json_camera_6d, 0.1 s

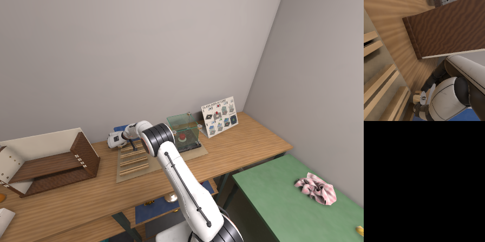R -499 193 968, -27 32 91, -92 20 -34, 17, tips 22 38 177, 22 91 178, 9 62 96, -14 58 85, -30 57 77. Base. Camera 791, 0 -81 -59
{"arm": {"position": [-0.499, 0.193, 0.968], "rotation": [0.293, 0.926, -0.236, -0.917, 0.203, -0.343], "gripper": 0.017, "thumb": [0.022, 0.038, 0.177], "index": [0.022, 0.091, 0.178], "middle": [0.009, 0.062, 0.096], "ring": [-0.014, 0.058, 0.085], "little": [-0.030, 0.057, 0.077]}, "base": [0.000, 0.000, 0.000]}

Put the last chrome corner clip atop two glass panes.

{"arm": {"position": [-0.480, 0.200, 0.943], "rotation": [0.295, 0.926, -0.237, -0.917, 0.205, -0.342], "gripper": 0.002, "thumb": [0.023, 0.059, 0.171], "index": [0.025, 0.071, 0.172], "middle": [0.009, 0.062, 0.092], "ring": [-0.014, 0.059, 0.081], "little": [-0.030, 0.058, 0.074]}, "base": [0.000, 0.000, 0.000]}
